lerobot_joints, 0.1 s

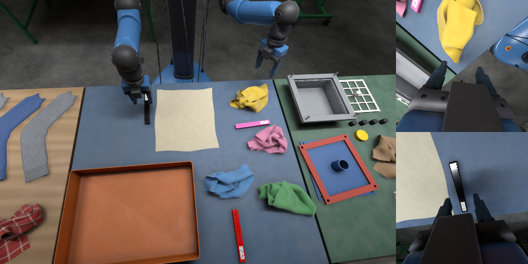R joints -10 19 87 0 -106 4, 541 -131 67, 0 0 -100, 11 -99 0, 53. L joints 29 -2 122 0 -110 -81, 390 388 110, 14 8 -99, -77 -62 -16, 70. Torso joints 706. Base. Camera 945 65 704, -39 5 -92, -1 100 6
{"right_j1.pos": -10.3, "right_j2.pos": 19.0, "right_j3.pos": 86.8, "right_j4.pos": 0.0, "right_j5.pos": -105.8, "right_j6.pos": 4.2, "right_grip.pos": 56, "left_j1.pos": 29.2, "left_j2.pos": -2.1, "left_j3.pos": 121.7, "left_j4.pos": 0.2, "left_j5.pos": -110.3, "left_j6.pos": -80.6, "left_grip.pos": 74, "t1.pos": 705.6, "forward.pos": 0.0, "left.pos": 0.0, "turn_left.pos": 0.0}

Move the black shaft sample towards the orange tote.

{"right_j1.pos": -10.5, "right_j2.pos": 19.4, "right_j3.pos": 83.7, "right_j4.pos": 0.0, "right_j5.pos": -103.1, "right_j6.pos": 3.3, "right_grip.pos": 51, "left_j1.pos": 24.4, "left_j2.pos": -3.0, "left_j3.pos": 121.8, "left_j4.pos": 0.1, "left_j5.pos": -110.9, "left_j6.pos": -84.8, "left_grip.pos": 67, "t1.pos": 705.6, "forward.pos": -0.1, "left.pos": 0.0, "turn_left.pos": 0.0}
